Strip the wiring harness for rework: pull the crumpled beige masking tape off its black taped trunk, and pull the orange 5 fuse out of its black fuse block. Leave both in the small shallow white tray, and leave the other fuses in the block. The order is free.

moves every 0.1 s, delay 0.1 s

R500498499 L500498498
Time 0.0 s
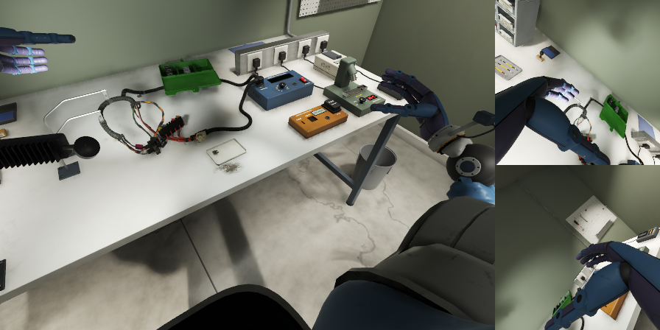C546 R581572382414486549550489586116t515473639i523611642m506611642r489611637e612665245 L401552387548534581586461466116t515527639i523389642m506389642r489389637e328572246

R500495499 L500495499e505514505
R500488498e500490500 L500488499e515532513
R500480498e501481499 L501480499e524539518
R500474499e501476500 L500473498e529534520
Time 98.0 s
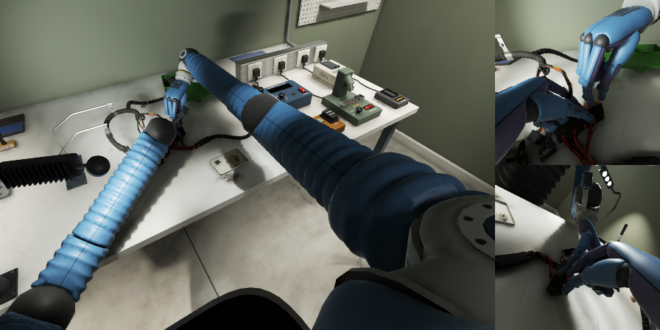C545 R437642449487595473462470412003t515529644i522560645m499534581r488532571e513590384 L435649438526579555584509447000t523463645i514434642m507462568r490464558e401640283

R501497504t500495500i499504500
R502496509t500491500i499508500
R501496507t500490500i499510500
hold
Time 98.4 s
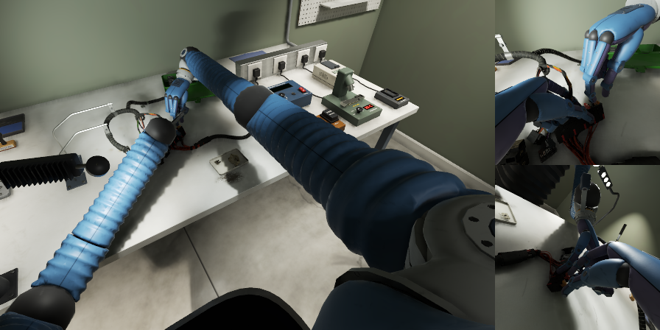C545 R437641452487595473462470412011t514523644i522566645m499534581r488532571e509585384 L435649438526579555584509447000t523463645i514434642m507462568r490464558e400640283

Rm501500500r500499500
R501498497
Ri498499499 L504520498
Ri497498499
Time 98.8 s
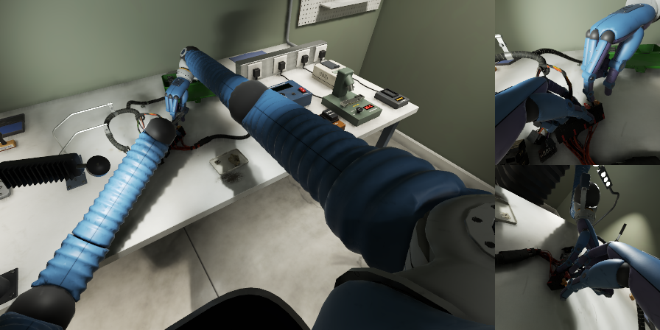C545 R437641452487595473462470412018t514519644i521571645m500534581r488531571e506582384 L435649438526579555584509447000t523463645i514434642m507462568r490464558e401640283

Ri497497499
hold
hold
hold
R500501492501501502500t500504500i498497499r501500500
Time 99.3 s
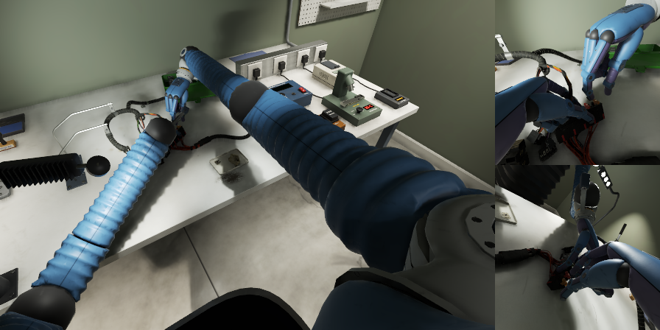C545 R437641452487595473462470412017t514519644i518569644m500534580r488531571e506582384 L435649438526579555584509447000t523463645i514434642m507462568r490464558e401640283

R500503487502503503500t500507500i498493500
R502504489502503502500t500505500i498490500
Rt501505500i499488500
Rt500505500i499493499
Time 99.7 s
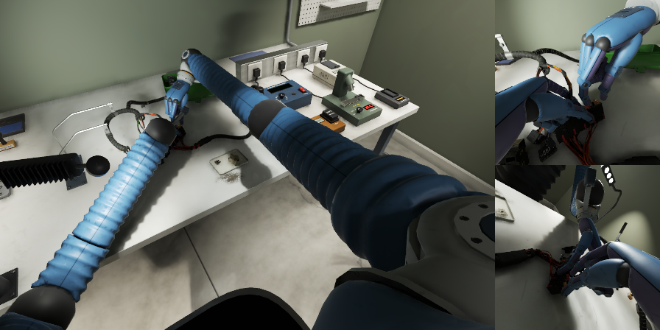C545 R436642449484596476461472413010t514524644i517566645m500533579r489531571e518594384 L435649438526579555584509447000t523463645i514434642m507462568r490464558e400640283

R500499498i499491499 L502519498
R500499498t500506500i500489496r501500499
Rt500499500i499497499r501500500 L504519499
R500499499t500501500i499494499
hold
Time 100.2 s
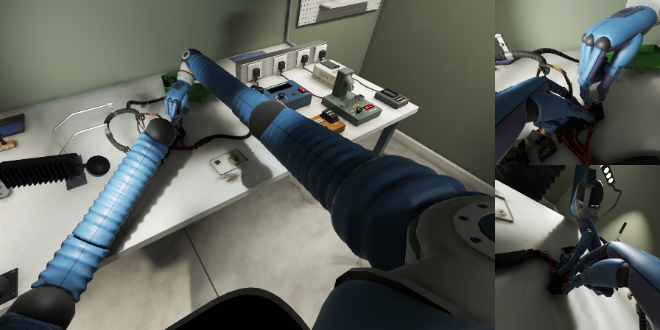C545 R437642449484596476461471413002t515530644i517562643m500532578r489531570e518595384 L435649438526579555584509447000t523463645i514434642m507462568r490464558e401640283

hold
Ri499492499
Rt500502500i500493498
Rt501522498i502475490m501502500r499501498
Rt500500499i499494499m501502503r499500500
Ri498498500 L503519499
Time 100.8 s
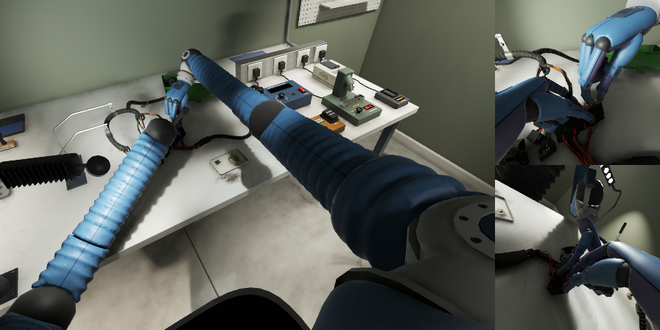C545 R437642449484596476461471413000t515537644i519553641m501533578r489532569e518595384 L435649438526579555585509447000t523463645i514434642m507462568r490464558e401640283

R500500499t500491500i498505503m499501503
Rt500495500
R500499500500501499500t500498500i500498500
R499500502499504496500
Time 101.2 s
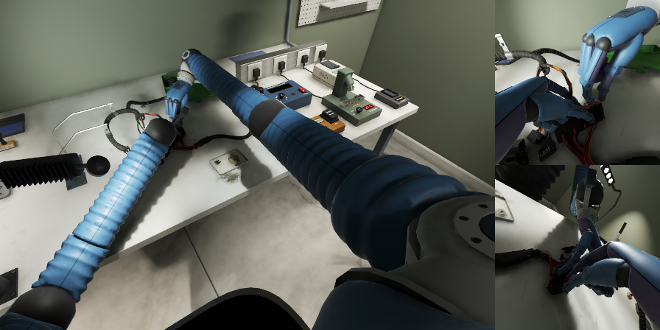C545 R437642449484596476461471413000t515530644i518558644m501533579r489531570e518594384 L435649438526579555585509447000t523463645i514434642m507462568r490464558e401640283

R498502503498507493500m499501502r501500500
R497503502498508492500t499499500m499501502
R498504500499507493500m498501502
R501504499500504496500
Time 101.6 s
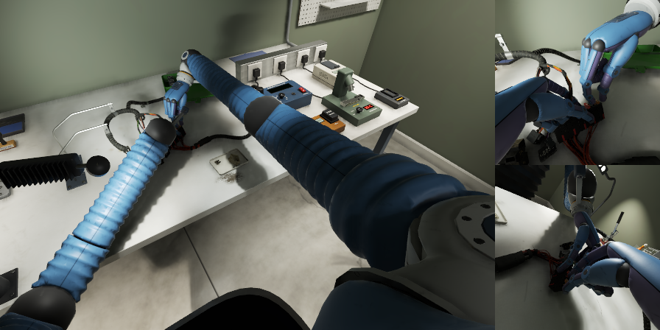C545 R436644451491596474450473418000t515530644i519558644m500533580r489531570e515592384 L435649438526579555585509447000t523463645i514434642m507462568r490464558e401640283

R503505498i500498500
R502504498
R501503498
Ri499497499
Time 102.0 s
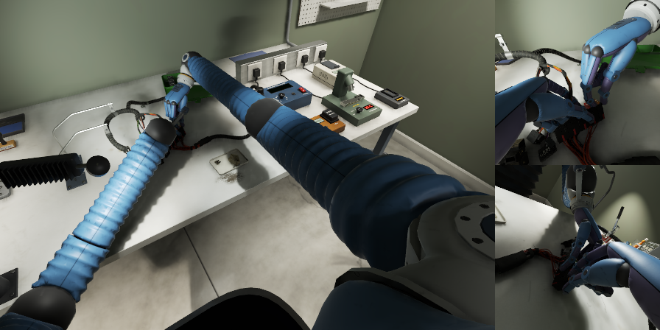C545 R437646450492596475447474419001t515530644i520558644m499533580r489531571e516593384 L435649438526579555585509447000t523463645i514434642m507462568r490464558e401640283

Ri498496499m499501501
Ri498495498
hold
R501500498t500503500i499498499m499502502
Rt500505499i500498500
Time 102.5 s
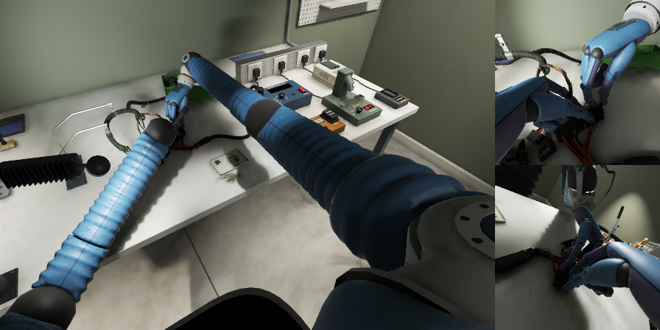C545 R437646450492596475447474419000t515530644i520556643m499533579r489531570e516594384 L435649438526579555584509447000t523463645i514434642m507462568r490464558e401640283

R500499498r499500500
R500499497t500505499
R500500496t499500500i499497500m501501501
Ri498497500m503501501r501500500
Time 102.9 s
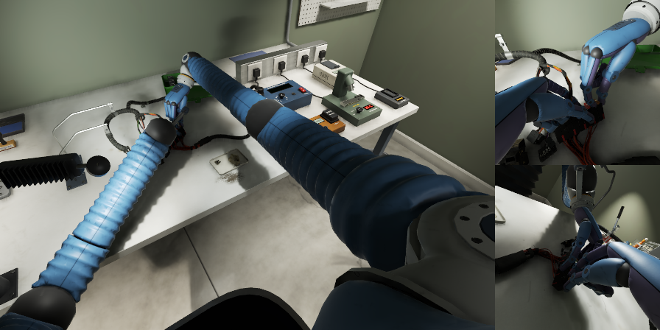C545 R437646450492596475447475419000t515534644i520556643m499533579r488531571e516594383 L435649438526579555585509447000t523463645i514434642m507462568r490464558e401640283

Rr502500500
R501500497i497496499m503502502
Ri498495499m502501502
R500500498i498494499m502501501
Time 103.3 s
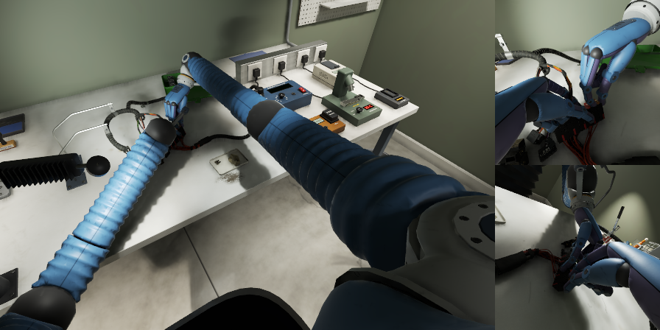C545 R437646450492596475447475419000t514533644i518555643m502533579r490531571e517595383 L435649438526579555585509447000t523463645i514434642m507462568r490464558e401640283

Rt501500500i499497499m502501501
Rt501508499i500493496m502501500r501500499
Ri500493496m501501499r501500498
Rt501509500i500492497m501501498r501500497
Ri500490496m501501498
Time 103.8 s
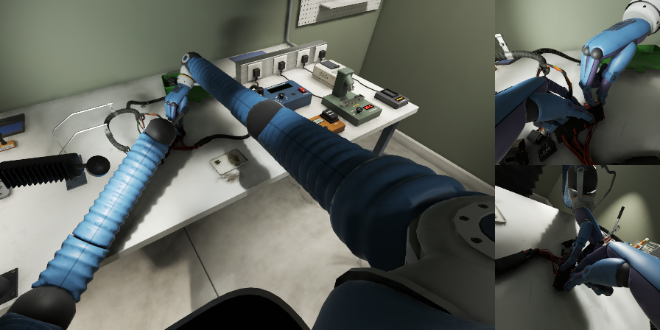C545 R437646450492596475447475419000t514535643i517554643m505534579r491532570e517594383 L435649438526579555585509447000t523463645i514434642m507462568r490464558e401640283

hold
Ri500490496m501501498r500501499
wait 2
R500500498t500509499m501501498r500500499
hold
Rt501510499i500489496
hold
Rt501512499i501487495m501501497
hold
R500498498501500499500t502514499i502485494r500500499
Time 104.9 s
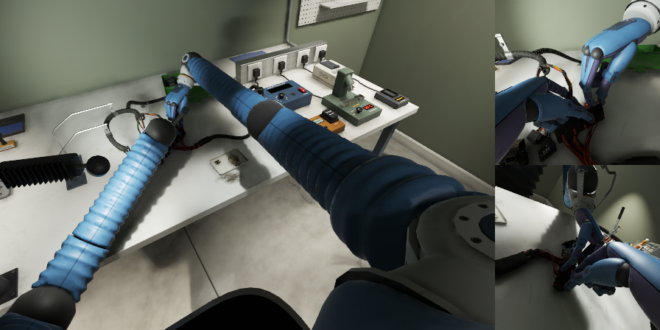C545 R437646450492596475448474419000t514535643i515554643m506534577r491532566e517595384 L435649439526579555585509447000t523463645i514434642m507462568r490464558e401640283

R501497497503499498500t502515499i502484493
Rt502516498i502483492
Rt502517498i502483492m500501497r500501499
Rt502519498i502482492
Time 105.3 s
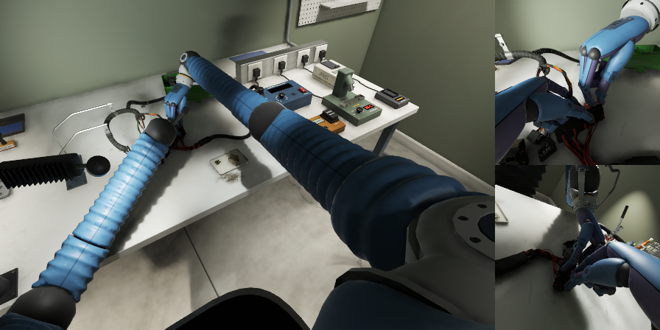C545 R437646449494597477448478417000t514535643i515553643m506534577r491532565e518596383 L436649438526579555584509447000t523463645i514434642m507462568r490464558e401640283

Rt503520498i503481491
R501498499t503521497i503480490m501500496r500500499
Rt503522497i504479490
Rt503523497i504478489
Rt503524496i504477488r500500499
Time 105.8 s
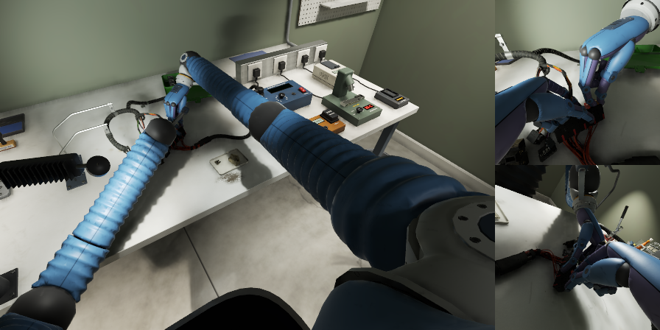C545 R437646449494597477448477417000t514536643i516552642m506534576r491533564e518596383 L436649438526579555584509447000t523463645i514434642m507462568r490464558e401640283

Rt502526495i501477488
Rt499528495i497476488
Rt499529495i496476487m500501497
Rt502519497i501481491m500500498
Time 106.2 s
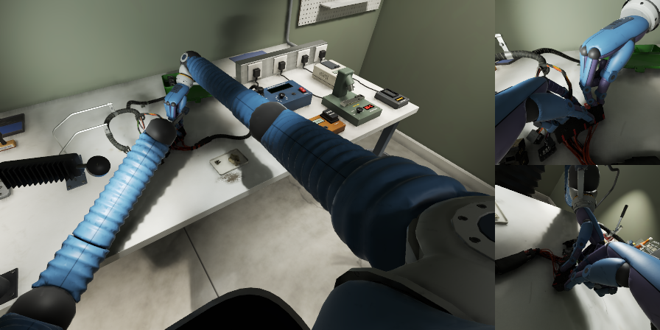C545 R438646449494597477447478418000t515537643i517552642m507534574r491533563e519596383 L436649438527579555584509447001t523464645i514434642m507462568r490464558e401640283

R499498499t503505500i502493498m501500500 L502519499
Rt503499500i504500500 Le504503499
Rt503499500i504500500
Rt501499500i502501499
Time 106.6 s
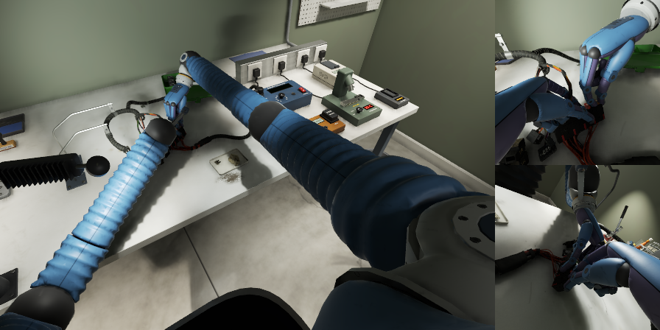C545 R437645449494597477448477418000t515535643i517552643m506534574r491533563e518596383 L436649438527579555584508447001t523464645i514434642m507462568r490464558e400640283

Rt501499500
hold
Rt501499500i501500500
hold
Rt500499500
Rt501498500m500501500
hold
R501499499t501498499
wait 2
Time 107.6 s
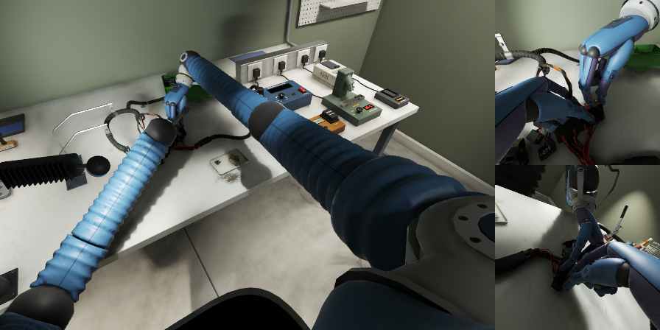C545 R437645449494597477448477418000t517534644i520554643m506534575r491533563e518595383 L436649438527579555584508447001t523464645i514434642m507462568r490464558e400640283

Rt498499499i495500499m500500506r500498508
Ri495497499
Rt498501499i496500499r500499506
R500499499t500519498i501484493m500501501r500501499
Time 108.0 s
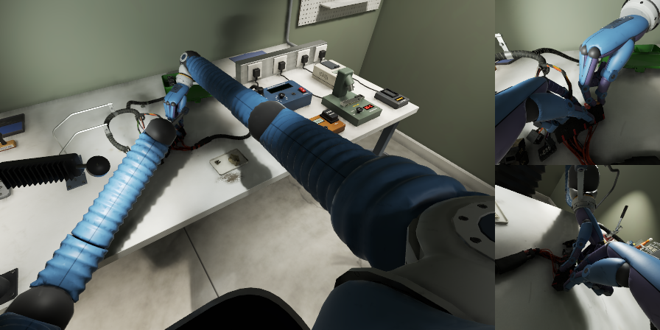C545 R437645450494597477448477418000t516535643i515554642m506533578r491531570e518595383 L436649438527579555584508447001t523464645i514434642m507462568r490464558e400640283

Rt503538492i505468482m500501498r500500496
Rt504552484i507457471m500500496r500500496
Rm501500496r500500496
Ri507456470m501500496r500501496
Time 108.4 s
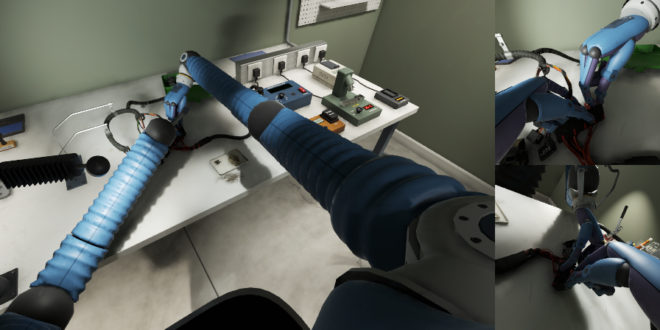C545 R437645450494597477448477418000t515540644i515555642m506534576r491531566e518595383 L436649438527579555584508447001t523464645i514434642m507462568r490464558e400640283

Ri507455469m501500496
Rr500501497
Rt504547484m500500496r500501497
hold
Rr500501497
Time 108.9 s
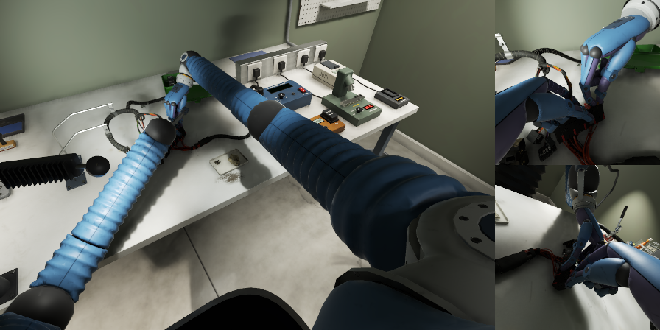C545 R437645450494597477448477418000t515541644i515556642m506534574r491533562e518595383 L435649438527579555584508447001t523464645i514434642m507462568r490464558e400640283

R499499497501496500500
R499499497501492499500
R498499497501490499500t504547484m501500496r499502499
R498499497501491499500
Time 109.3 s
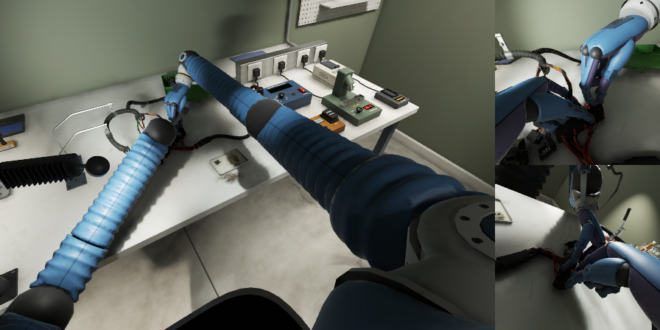C545 R437646450495597477453478415000t515541643i515556642m506534574r491534559e515593383 L435649438527579555584508447001t523464645i514434642m507462568r490464558e400640283

R499499497501494499500
hold
hold
R500501497502499501500
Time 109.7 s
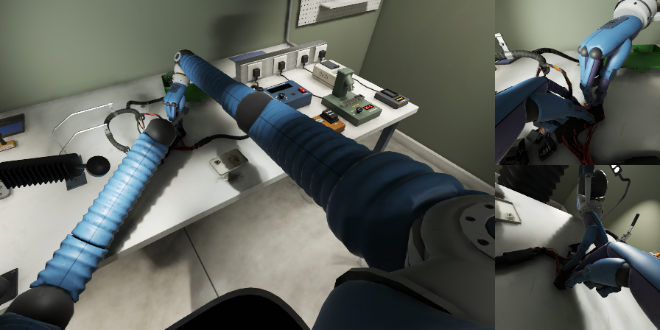C545 R437646450498598478460479411000t515541643i515555642m506535574r490536558e510589383 L436649438527579555584508447001t523464645i514434642m507462568r490464558e400640283

R501502496504499502500
R501502496504499502500t503546484i507456471
hold
hold
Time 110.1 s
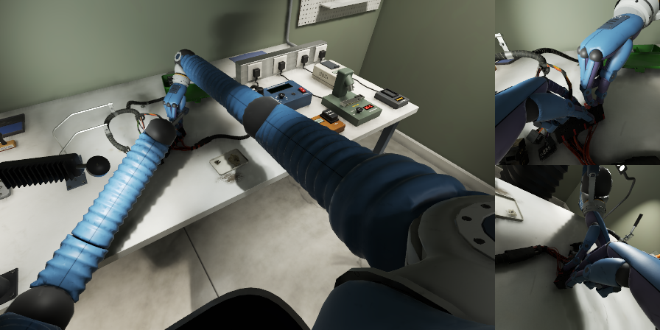C545 R438646450496598483461483409000t515542643i515555641m506535573r490536558e515593384 L435649438527579555584508447001t523464645i514434642m507462568r490464558e400640283

hold
R495487500 L502522499
R491473503 L503524499
R490468504501500501500 L503524499
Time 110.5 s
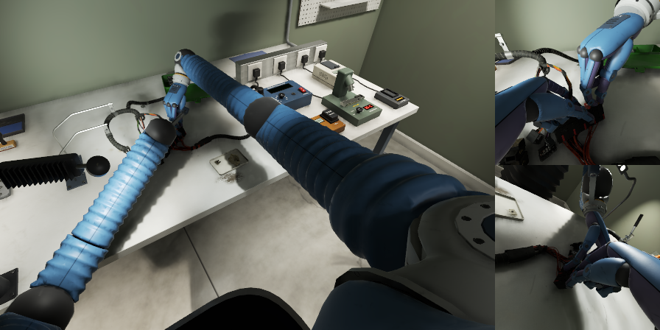C545 R437645450496598483461483410000t514542643i515555642m506535573r490536558e514592384 L435649438527579555584509447001t524463645i514434642m507462568r490464558e400640283

R494479503501500502500t502540487i507455472m501500496r500500499 L503524499
R497491501t501531491i506460477r500501498
Rt500523495i504466483
R500499499t499515497i503474488
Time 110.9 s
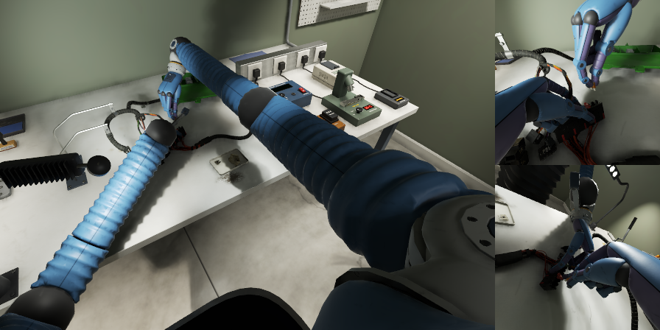C545 R434635452494598484462483409000t513543642i515556642m506535573r490536557e511586385 L436649439527579556584509447000t524463645i515434642m507462568r490464557e400640283

Ri503475489
Rt500519497i503477489r500500501
Rt499517497i503480491
Rt499513498i499485494
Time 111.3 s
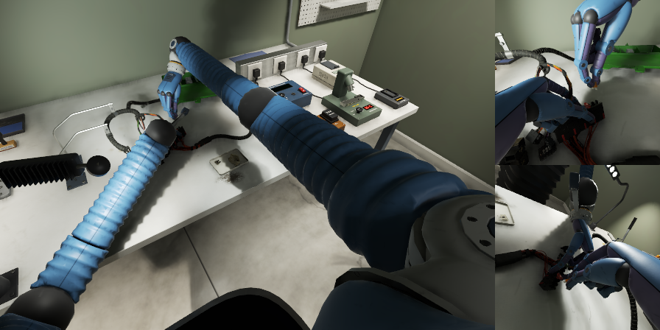C545 R434635452494598484462483409000t513540643i519554642m506535573r490537556e512586385 L435649439527579556584509447000t524463645i515434642m507462568r490464557e400640283

Rt499510499i501487495
Rt498508499i502488495r500499500
Rt498506500i501489496
Rt498505500i501490496
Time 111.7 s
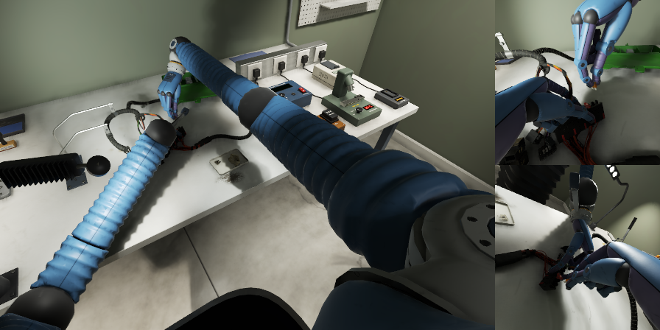C545 R434635452494598484462483409000t514539643i515555642m506535573r490536557e512586385 L435649439527579556584509447000t524463645i515434642m507462568r490464557e400640283

Rt499505500
R503499500500501501500i501491497r500500501
R517497502502504504500t499505499i501492497e533517505 L503522500
R533494505504508506500t498504499 L503519500
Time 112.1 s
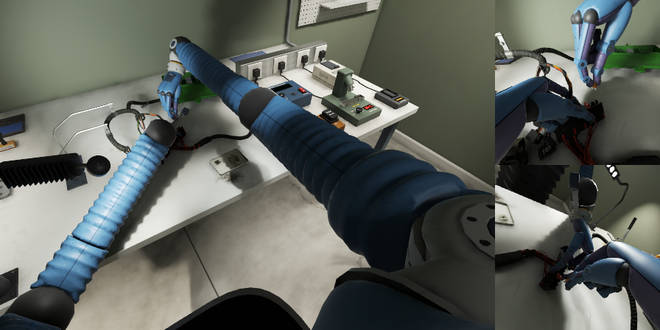C545 R434635452494598484462483409000t514538643i515555642m506534573r490536557e513587385 L435649439527579556584509447000t524463645i515434642m507462568r490464557e400640283

R544493502505511508500t498505499i501491496 L504517500
R547493492505512510500t498507500i501489496 L503514500
R548494482505513510500t498508499i501487495 L502512500
R546495472506513510500t499510499i502486495 L502509500
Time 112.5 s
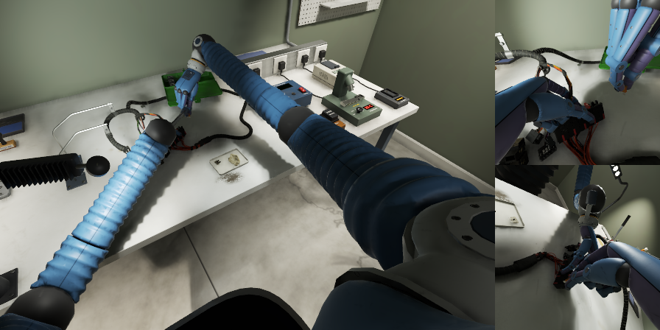C545 R447633453484598491452484413000t514538643i516555642m506534573r490536558e543603385 L435649438527579555585508447001t524463645i515434642m507462568r490464558e400640283

R543497464506513510500t499512499i502485494e582540472 L501506499
R539500458505513510500e578535466 L501503499
R535503455505512510500e572532462 L501501500
R531505452505511510500t498511498i501486494e566528458
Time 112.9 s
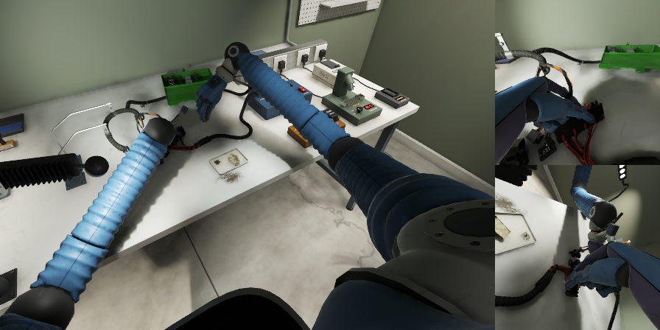C545 R467632439468594507437484424000t514539643i516554642m506534573r490536558e578620373 L435649438527579555585507447000t523463645i514434642m507462568r490464558e400640282

R528509451505511510500e570515459
R523513451505512510500e579493463
R520518451505512510500e579480466
R514523454505511509500e562488465
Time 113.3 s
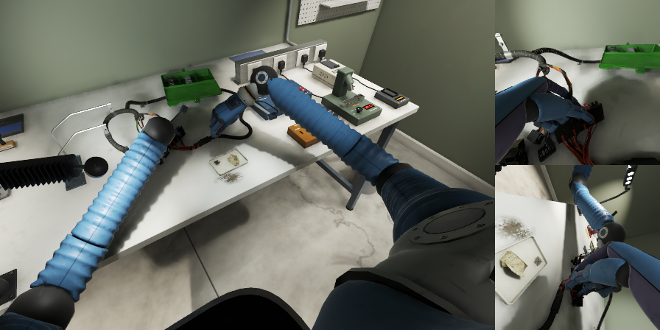C545 R479636419457588521427480435000t514539643i516554642m506534573r490536558e609625356 L435649438527579555585507448000t522463645i514434642m507462568r490464558e400640282

R508526460504509507500e540501466
R503524470502505504500
R500518481500501502500t498510499i501487495
R499510490t498506500i501491497r500500499
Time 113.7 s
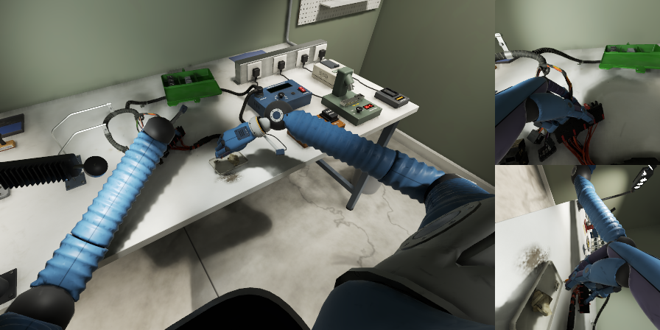C545 R482645404453582532421476444000t514539643i516554642m506534573r490536558e629622344 L435649438527579555585507448000t522463645i514434642m507462568r490464558e399640283

R499503496t499504500i501493497r501500500
Ri501493497r501499501 L501502498
Rr500499502
Rr500499502
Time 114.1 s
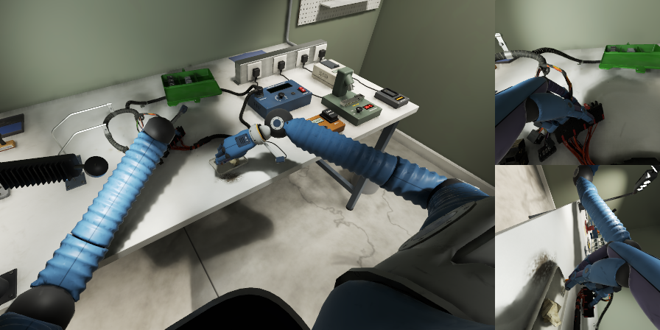C545 R482648402452582531421475443000t515538643i516555642m506534573r491536558e629624342 L435649438527579555585507448000t522463645i514434642m507462568r490464558e400640283

R500498499
R499498499 L501502499
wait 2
Lt499459489i508551474
R499503500 L501501499t498465492i508549476m500502499r501501501
